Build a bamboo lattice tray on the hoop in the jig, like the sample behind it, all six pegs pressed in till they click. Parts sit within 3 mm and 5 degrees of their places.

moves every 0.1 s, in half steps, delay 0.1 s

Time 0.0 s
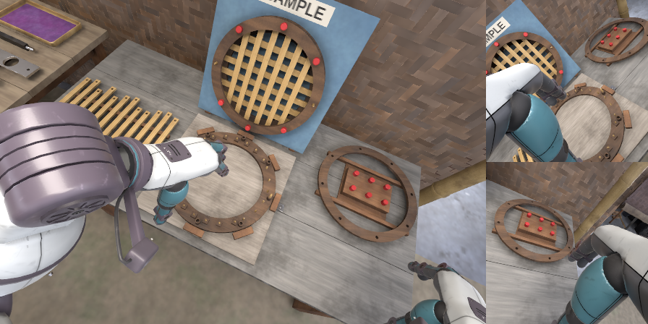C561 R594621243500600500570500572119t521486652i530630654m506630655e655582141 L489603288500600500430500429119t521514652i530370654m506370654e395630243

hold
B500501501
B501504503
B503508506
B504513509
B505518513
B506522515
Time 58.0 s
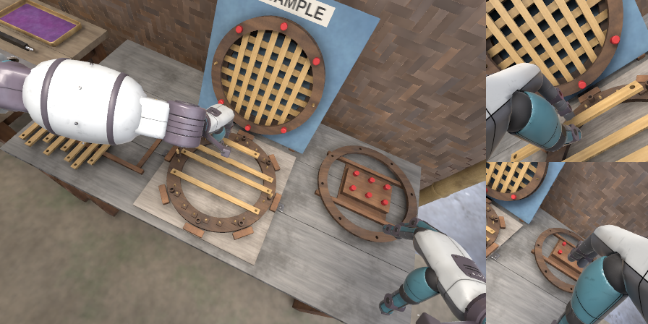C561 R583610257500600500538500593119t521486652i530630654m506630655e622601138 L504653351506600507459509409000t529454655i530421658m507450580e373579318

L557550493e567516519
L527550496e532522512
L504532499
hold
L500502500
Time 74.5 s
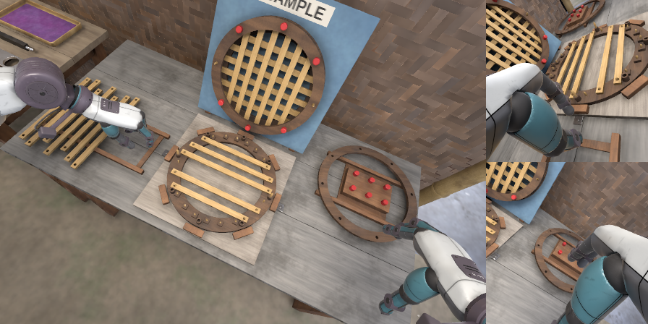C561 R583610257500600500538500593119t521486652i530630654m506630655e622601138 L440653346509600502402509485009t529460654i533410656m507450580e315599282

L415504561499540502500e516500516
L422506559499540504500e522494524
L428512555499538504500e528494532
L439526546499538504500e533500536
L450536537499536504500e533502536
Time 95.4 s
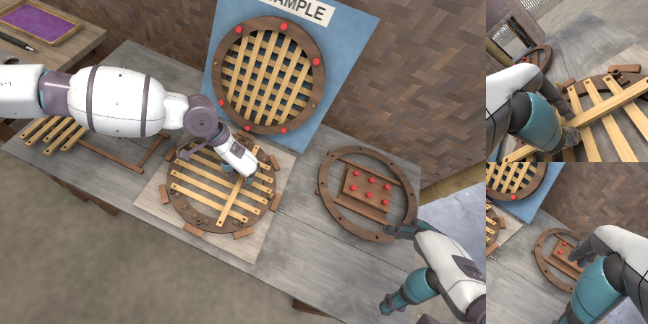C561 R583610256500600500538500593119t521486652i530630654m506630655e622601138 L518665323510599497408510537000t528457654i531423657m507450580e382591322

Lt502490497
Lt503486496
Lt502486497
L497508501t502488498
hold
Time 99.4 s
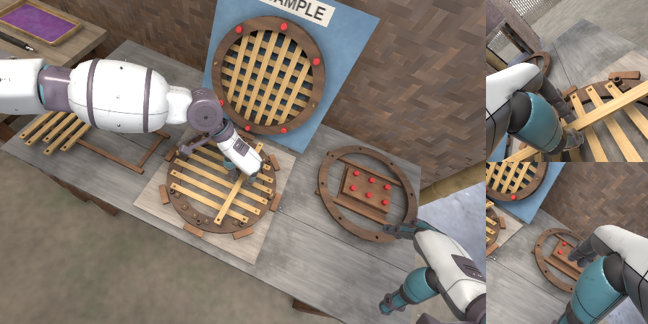C561 R583610257500600500538500593119t521486652i530630654m506630655e622601138 L520660322510599498410510543002t529461655i530427656m507450580e383588323

hold
L498502499502500501500t498489498
L499506497503500499500t497485497
L501512498t498484497
L500518500t501482495
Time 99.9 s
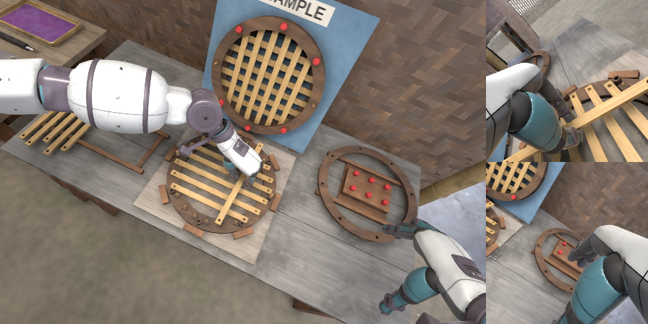C561 R583610257500600500538500593119t521486652i530630654m506630655e622601138 L520660322510599499410509543000t527457655i530425657m507450580e383588322

L499520502t503484495
L500520500t502488496e502500501
L500516500e502502501
L500512500e504504501
hold
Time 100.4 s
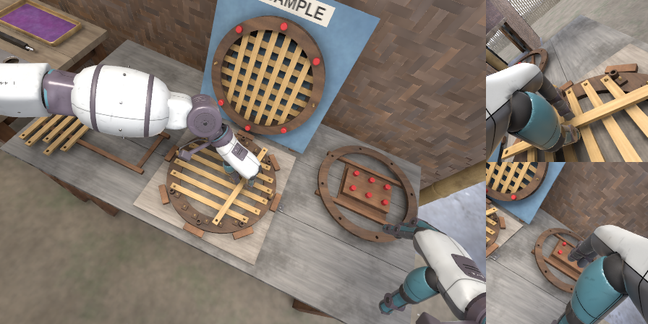C561 R583610257500600500538500593119t521486652i530630654m506630655e622601138 L520665322511599499410510543000t526453654i530422658m507450580e383590323

Lt504500499
hold
Lt502498498
Lt502494498
Lt502489497
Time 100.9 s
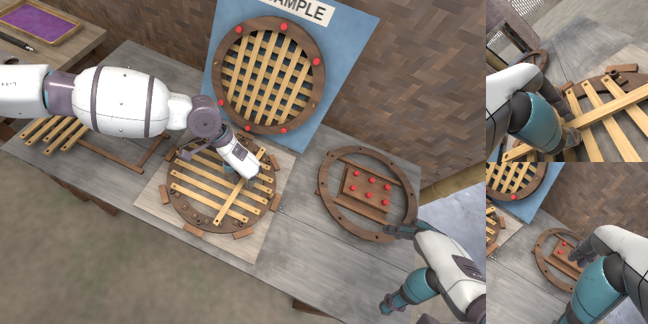C561 R583610257500600500538500593119t521486652i530630654m506630655e622601138 L520665322511599499410510543000t528458654i530424657m507450580e383591323

L498502499t503484496
L498492499
L500484500
L502478501t503485496
L500478500t503485496
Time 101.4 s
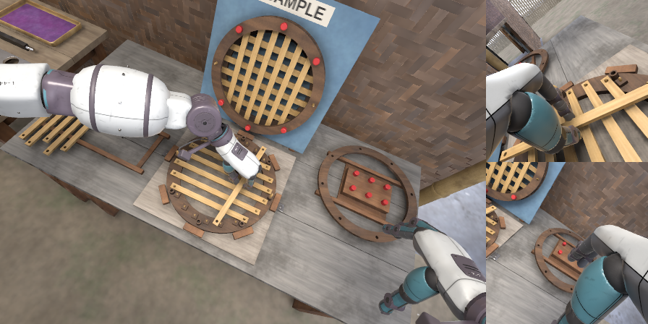C561 R583610257500600500538500593119t521486652i530630654m506630655e622601138 L520664322511599499410510543000t528454654i530422657m507450580e383590323

L500478500t503485496
L500484500t503485495
hold
hold
L493482502e497486495
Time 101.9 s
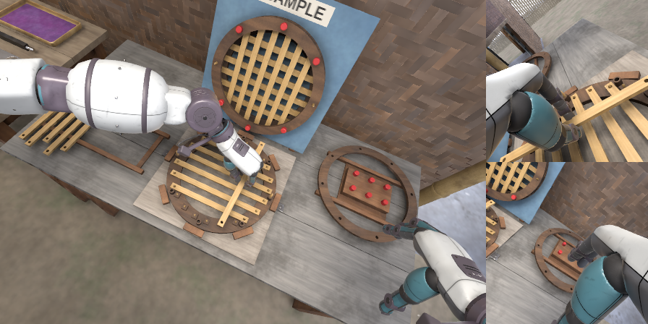C561 R583610257500600500538500593119t521486652i530630654m506630655e622601138 L520659322511599500410510543000t530452654i530421658m507450580e383588322

L481466507
L452466520
L421482531497500501500e430508482
L399496539497498503500e419512476
L397500540e418516474
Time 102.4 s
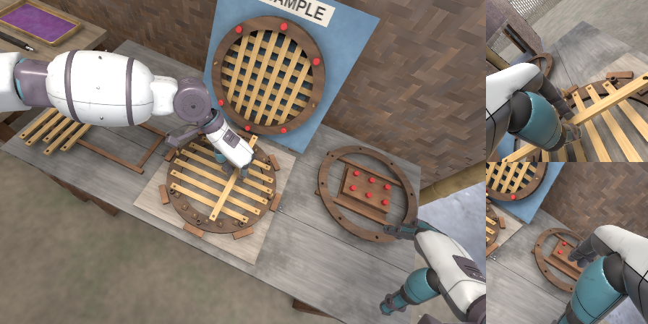C561 R583610256500600500538500593119t521486652i530630654m506630655e622601138 L511654326510599499410510543000t530452654i530420658m507450581e374587320

L395502540e421520471
L397498540497500501500e426516468
L397500540497500503500e429512467
L396500542497500503500e433514466
L396498542e437514467
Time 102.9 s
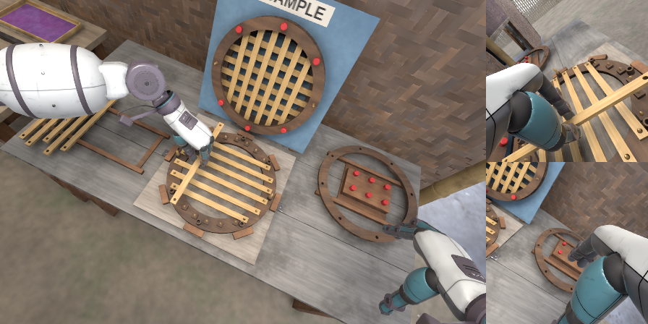C561 R583610257500600500538500593119t521486652i530630654m506630655e622601138 L484654336509600498410509542000t530452654i530420658m507450581e353591312

L394500542497500503500e441514467
L397498540e446510466
L397500540497498503500e452510468
L396500542e454510466
L399504539e459510470
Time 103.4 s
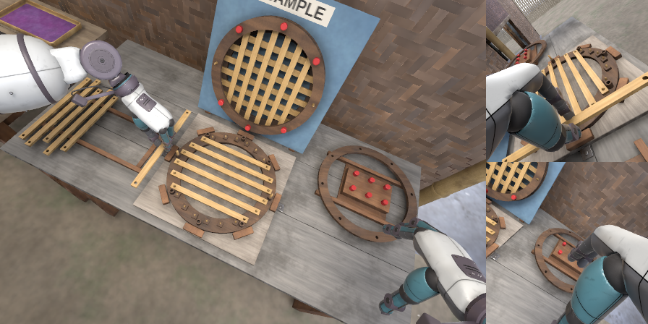C561 R583610257500600500538500593119t521486652i530630654m506630655e622601138 L457654347508600496409509541000t530452654i530420658m507450581e338595303

L418528533499500504500
L442554523
L470568514
L490562505
L500542500e503506503
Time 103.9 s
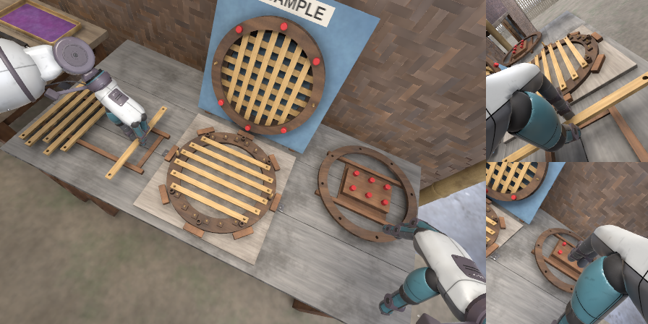C561 R582610257500600500538500593119t521486652i530630654m506630655e622601138 L438663354507600495409509541000t530452654i530420658m507450581e330600298

L500526500
L500518500
L501520498
hold
hold
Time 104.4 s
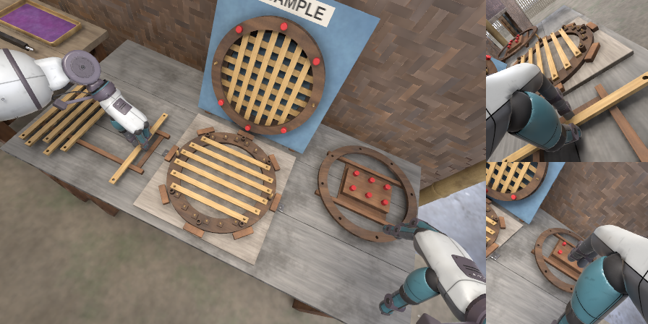C561 R583610257500600500538500593119t521486652i530630654m506630655e622600138 L438671354507600495409508541000t530452654i530420658m507450581e331602299

hold
Lt502510501i500494500
Lt504509500
Lt506509500i499494500
Lt501507500i500494500
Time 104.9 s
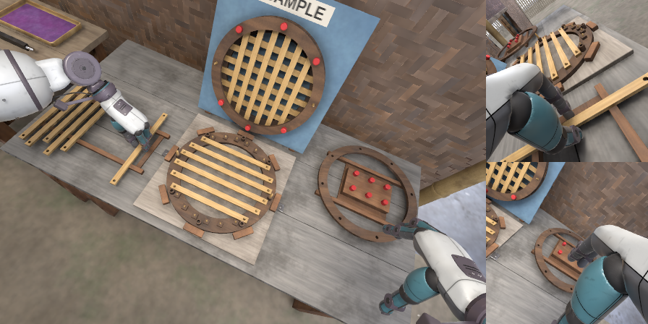C561 R583610257500600500538500593119t521486652i530630654m506630655e622600138 L438671354507600495409508541004t532458654i530417658m507450581e331602299

Lt497501500i500497499
Lt495498500i501500499
Lt496497500i500503499
Li500505499
Li500505499
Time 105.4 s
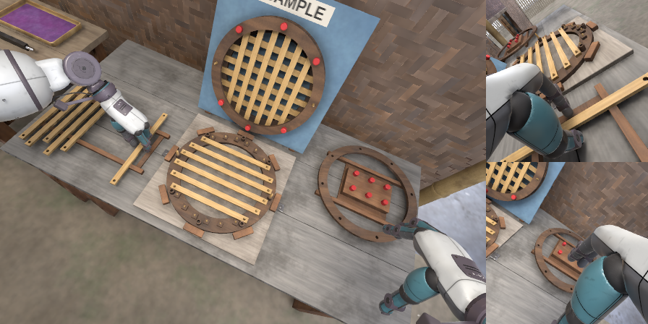C561 R583610257500600500538500593119t521486652i530630654m506630655e622600138 L438671354507600495409508541009t530461654i530413657m507450581e331602299

Li500504499
Li500502499
hold
hold
L500484500
L499466502
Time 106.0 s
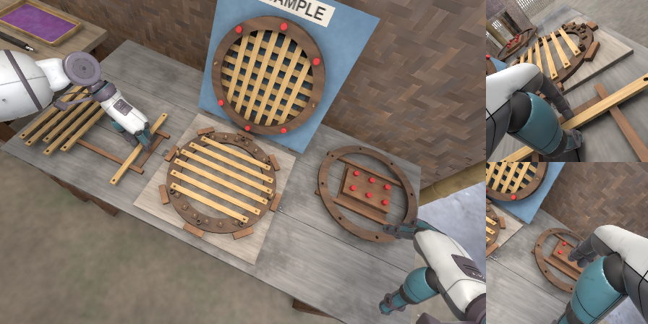C561 R583610257500600500538500593119t521486652i530630654m506630655e622600138 L438671354507600495409508541005t529460654i530419655m507450581e331602299

L504458506501500498500
L508466507501500496500
L507482504
hold
hold
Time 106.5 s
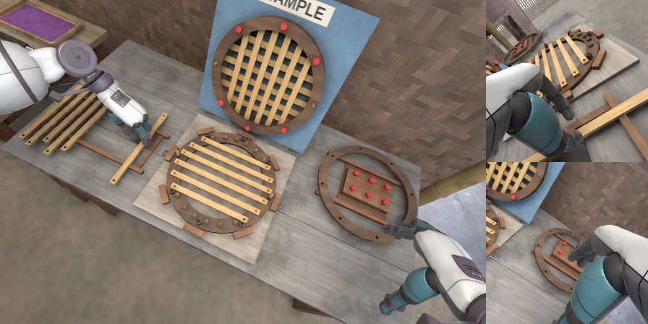C561 R583610257500600500538500593119t521486652i530630654m506630655e622600138 L439663355508600496409509541005t529460654i530419655m507450581e331601299

L498508499502498501500
L497516497502496501500e492498493
L497524497e497498497
L500526500
L500528500
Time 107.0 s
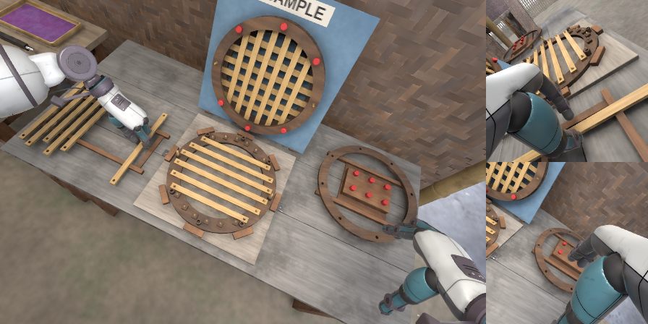C561 R583610257500600500538500593119t521486652i530630654m506630655e622601138 L439667355508600497408509539005t529460654i530419655m507450581e330601298

L500530500
L500518500
hold
L500500500
hold
Lt499493500i500506500
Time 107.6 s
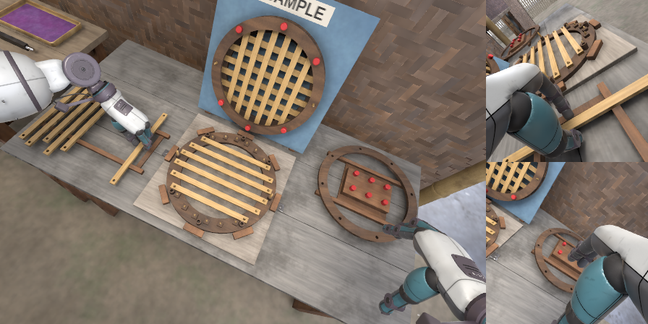C561 R583610257500600500538500593119t521486652i530630654m506630655e622600138 L439672355508600497408509539005t529460654i530419655m507450581e331602298

hold
Li500506500
Lt500494499i500506500
Lt500491498i501506500
Lt500489497
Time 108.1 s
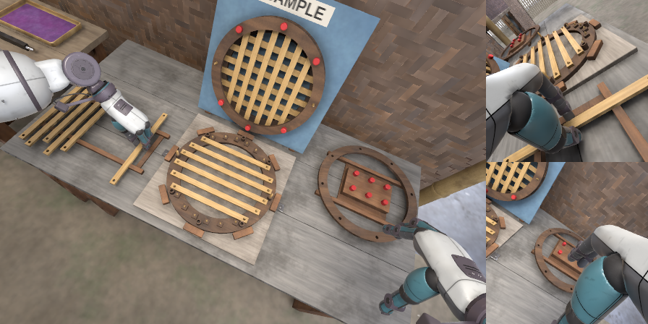C561 R583610257500600500538500593119t521486652i530630654m506630655e622600138 L439671355508600497408509539000t528456655i530423656m507450581e331602298

Lt502489497i501507500
Li500508499
hold
hold
L500480500
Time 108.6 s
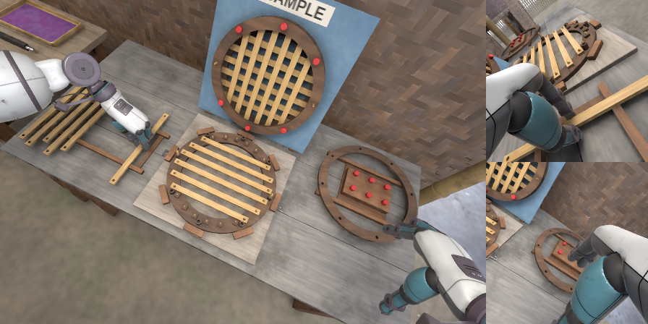C561 R583610257500600500538500593119t521486652i530630654m506630655e622600138 L439671355508600497408509539000t529454654i532422658m507450581e331602298

L503454499
L512424495e499474497
L528412490e509468505
L559428479e522468517
L588456469e536476526
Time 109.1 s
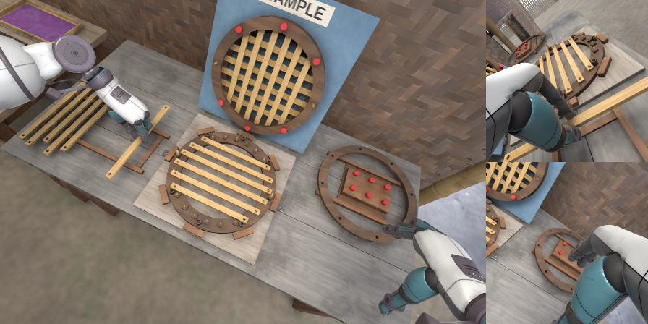C561 R582610257500600500538500593119t521486652i530630654m506630655e622601138 L443656354508600497408509539000t529454654i532422658m507450580e331598298

L603484462e546482534
L607494461e551488537
L608500459e554488536
L608502459e561488539
L608500459e567486538
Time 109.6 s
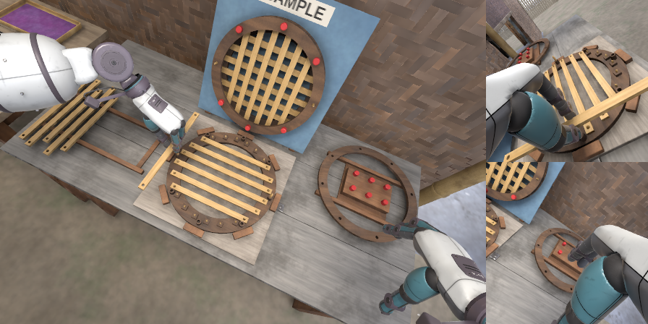C561 R583610257500600500538500593119t521486652i530630654m506630655e622601138 L469653343507600497408508539000t529454654i532422658m507450581e343593307

L608502459e570486537
L608502459e574486536
L608500459e578484533
L608500459e583480531
Re499504502 L607504461e585486529
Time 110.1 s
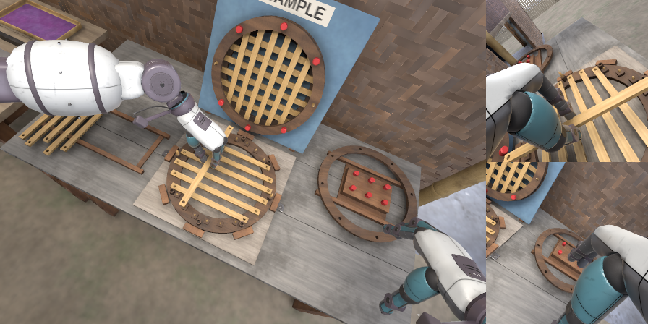C561 R582610257500600500538500593119t521486652i530630654m506630655e622600138 L497653332507600496408508539000t529454654i532422658m507450581e362588316

L602512463e586494528
L593520467e577498523
L560540475e558508516
L531546489e529516509
L509532499e507516504
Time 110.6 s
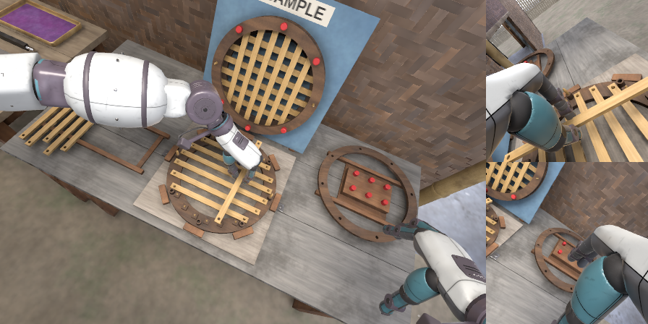C561 R583610257500600500538500593119t521486652i530630654m506630655e622600138 L519658324507600496408508539000t529454654i532421658m507450581e383586322

Le497510501
hold
L498500499
hold
L497504501500498500500
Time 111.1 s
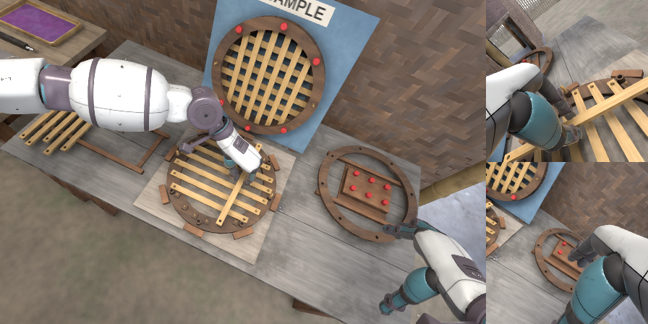C561 R583610257500600500538500593119t521486652i530630654m506630655e622601138 L519661324508600497408509539000t529454654i532422658m507450581e384588323

L497506501501496498500
L497512501
L498516499
L500518500e502500501
L500516500e502500501
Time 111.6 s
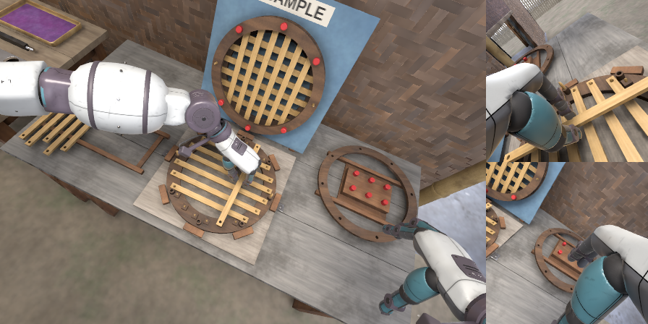C561 R583610257500600500538500593119t521486652i530630654m506630655e622601138 L519664324509600497408509537000t529454654i532422658m507450581e383590323

L500514500
L501512498
L500504500
L500502500
L500500500
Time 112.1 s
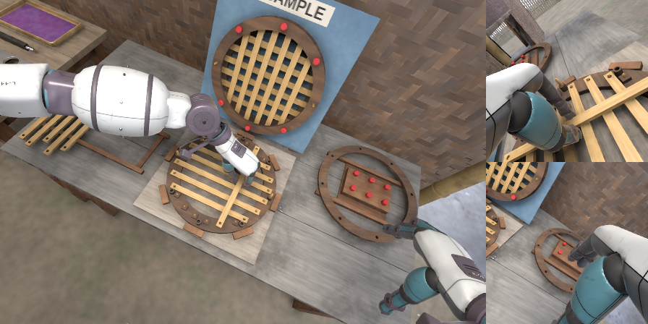C561 R583610257500600500538500593119t521486652i530630654m506630655e622601138 L519666324509600497408509537000t529454654i532422658m507450581e383590323

hold
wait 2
Lt503510500i497494500
Lt506509500
Lt508509500i497494500
Lt502508501i499494500
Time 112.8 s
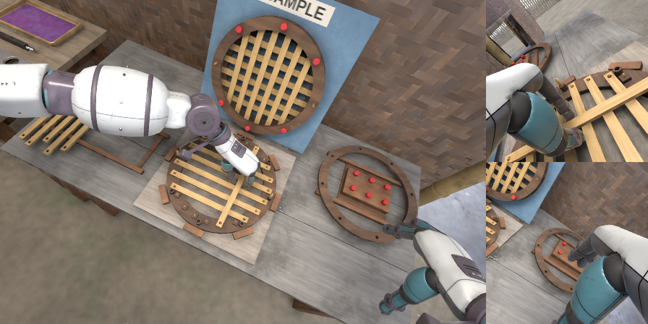C561 R583610257500600500538500593119t521486652i530630654m506630655e622601138 L519666324509600497408509537007t533461654i529417658m507450581e383590323

Lt497507501i501494500
Lt493506501i501497500
Lt491502500i501500499
Lt496496500i500502499
Lt501494499i500503499
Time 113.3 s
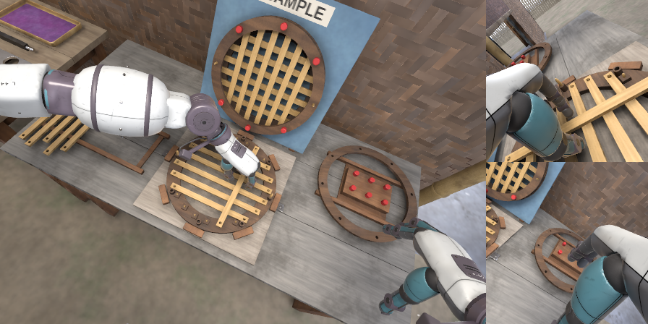C561 R583610257500600500538500593119t521486652i530630654m506630655e622601138 L519666324509600497408509537016t527468655i530412657m507450581e383590323

Lt504489499i500504499
Lt504489498i500504499
Lt501496500i500503499
L500496500t499501500i500503499
L500476500t498504501i500502499
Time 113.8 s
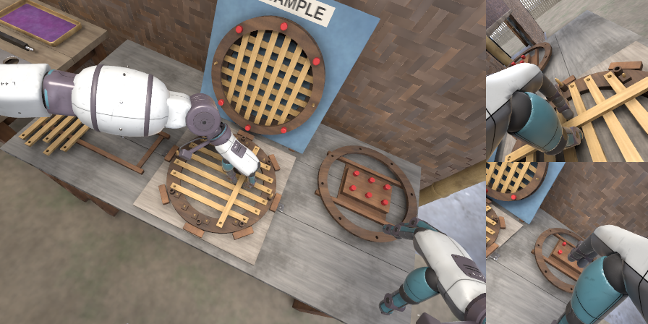C561 R583610257500600500538500593119t521486652i530630654m506630655e622601138 L519666324509600497408509537003t530457654i530417656m507450581e383590323

L495452503t499502500
L474436510e472474489
L447438521499500502500e451474482
L420458533e433490479
L404488536e419514476
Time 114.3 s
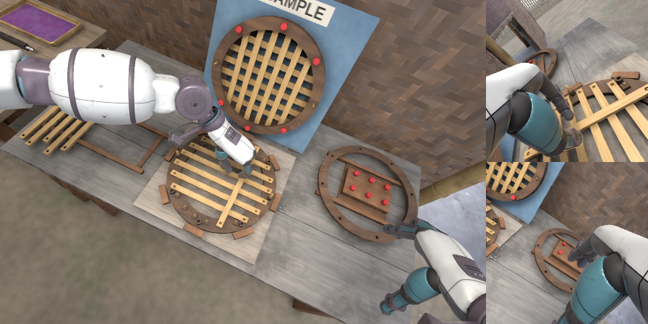C561 R583610257500600500538500593119t521486652i530630654m506630655e622600138 L512653327509600497408509538004t529459654i530419655m507450580e377585321

L398498543e420520474
L398502543499502502500e423516471
L398502543e428518470
L399502541e432520470
L396502542e435516467
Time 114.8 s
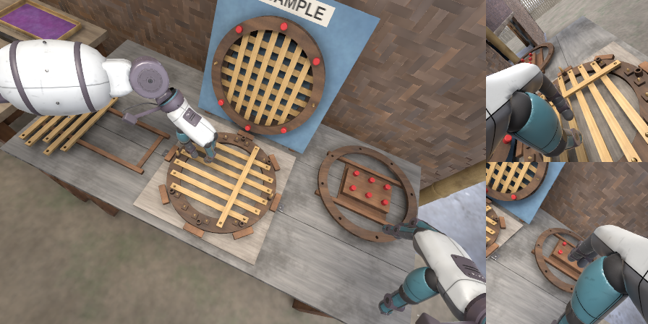C561 R583610257500600500538500593119t521486652i530630654m506630655e622600138 L486653338509600497408509538004t529459654i530419655m507450581e357590314

L396502542e439516468
L398502543499502502500e444516465
L399502541e450512467
L399502541e453510468
L399500541e455510469
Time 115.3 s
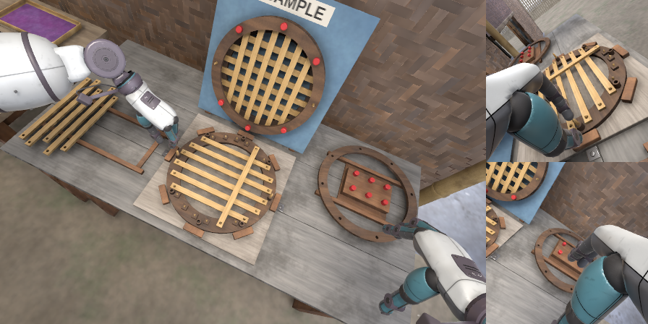C561 R583610257500600500538500593119t521486652i530630654m506630655e622600138 L459653348509600497408509539004t529459654i530419655m507450581e341594305

L398502543e461510471
L398502543e465510472
L398502543499502502500e470510476
L398502543e475508479
L398502543e477506480
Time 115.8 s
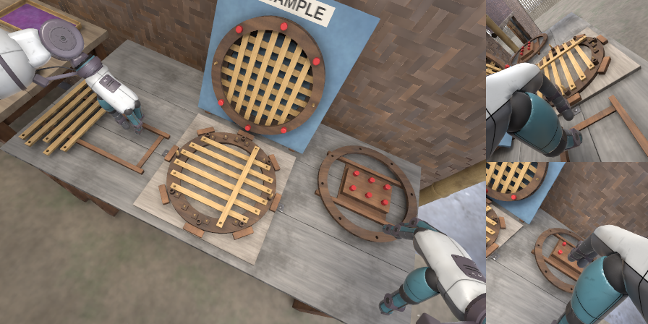C561 R583610257500600500538500593119t521486652i530630654m506630655e622600138 L433653359509600497409509540004t529459654i530419655m507450581e330597297

L396500542e479504481
L399502541e484508484
L399506541e490506493
L406520539499502502500e495508496
L418534534e498510499
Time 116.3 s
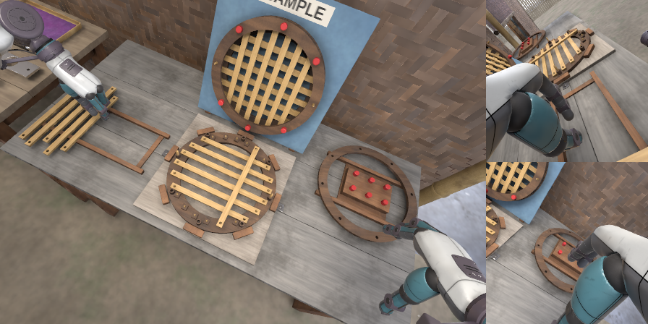C561 R583610257500600500538500593119t521486652i530630654m506630655e622600138 L407654370509600497409509540004t529459654i530419655m507450580e324599292

L444546524e503512505
L470546514
L491530503
L500512500
L502500501501500503500
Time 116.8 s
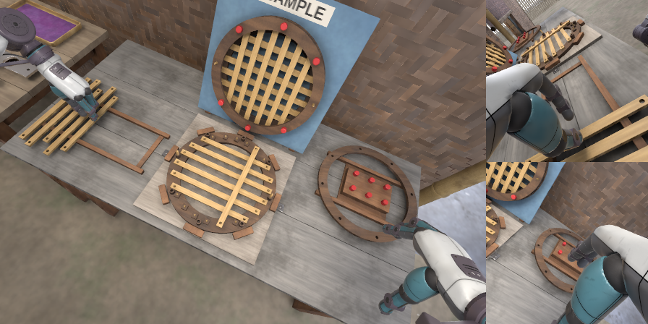C561 R583610257500600500538500593119t521486652i530630654m506630655e622600138 L397663374509600496409509541004t529459654i530419655m507450581e324602292

hold
hold
L500512500
L500524500
L500530500
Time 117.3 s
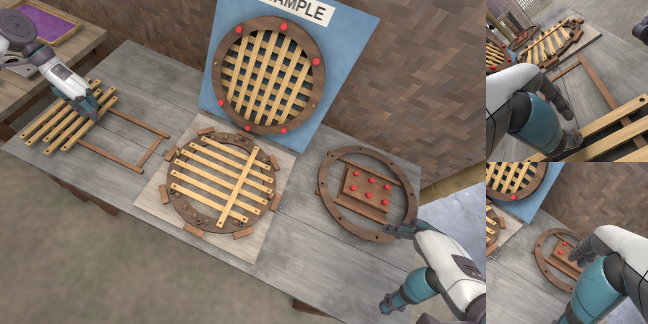C561 R583610257500600500538500593119t521486652i530630654m506630655e622600138 L397665374508600497409508541004t529459654i530419655m507450581e324602292

L502526501
L507516498
L513508494
L510504495
L503506499
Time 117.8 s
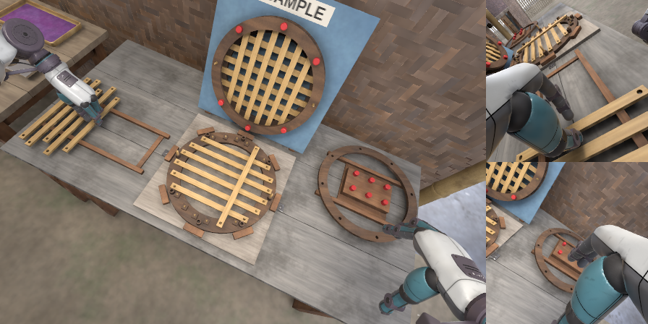C561 R583610257500600500538500593119t521486652i530630654m506630655e622600138 L399669374507600497409508541004t529459654i530419655m507450581e324604293

L497510501
L497514501
hold
hold
L500500500
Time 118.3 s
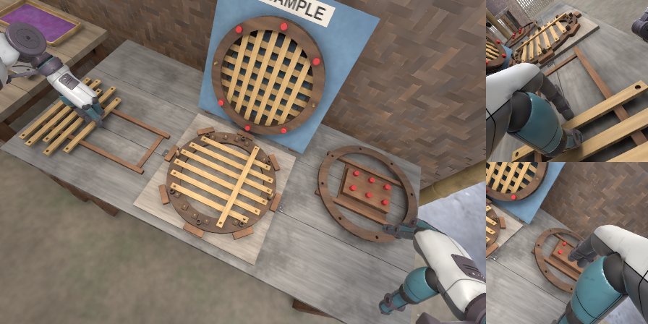C561 R583610257500600500538500593119t521486652i530630654m506630655e622600138 L398672374508600497409508541004t529459654i530419655m507450581e325604293

hold
Lt499494500i500506500
Li501506500
Li501506500
Lt500494499i501506500
Lt500491498
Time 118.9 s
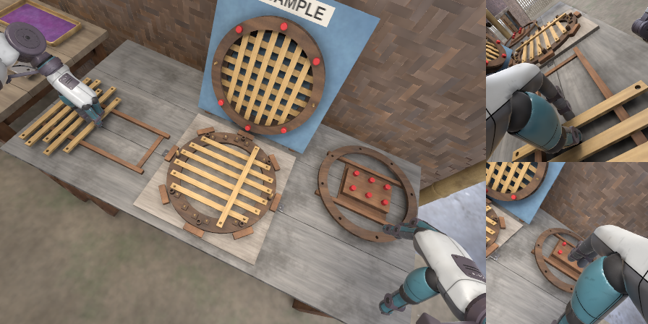C561 R583610257500600500538500593119t521486652i530630654m506630655e622600138 L398671374508600497409508541000t528456655i531422656m507450581e325604293

Lt500490497
Lt502491497i499506499
hold
Li498507499
hold
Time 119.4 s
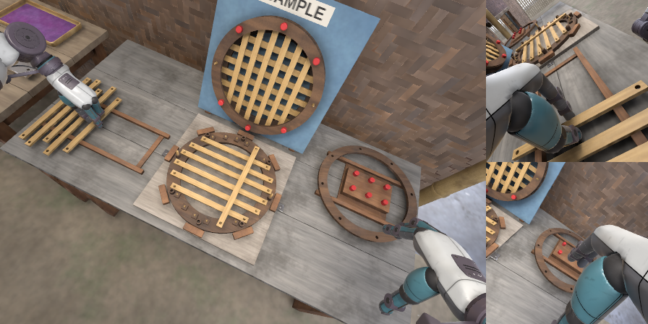C561 R583610257500600500538500593119t521486652i530630654m506630655e622600138 L398671374508600497409508541000t529454654i531422657m507450581e325604293

hold
L500480500e500486500
L502456501
L511426497500500500500
L525416489
L554428477
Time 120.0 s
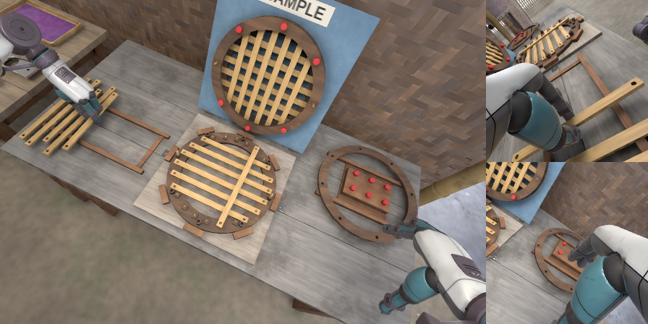C561 R583610257500600500538500593119t521486652i530630654m506630655e622600138 L399664374508600497409508541000t529454654i529421658m507450581e324602292

L580454467e506484506
L598480462e513484513
L603494460e518488516
L604500458e521494519
L604500458e523494520
